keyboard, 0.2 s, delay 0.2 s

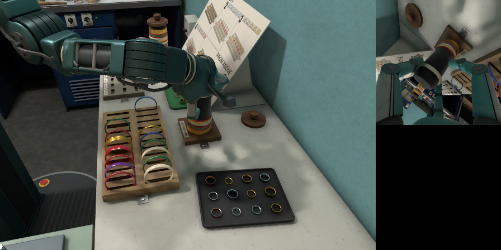R 30 375 553, 13 82 56, -93 30 -21, 64, tips 0 -44 153, 29 16 151, -39 22 152. Base. Camera 1325, 1 64 77, 100 -1 0

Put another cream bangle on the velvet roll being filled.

> f22 x15
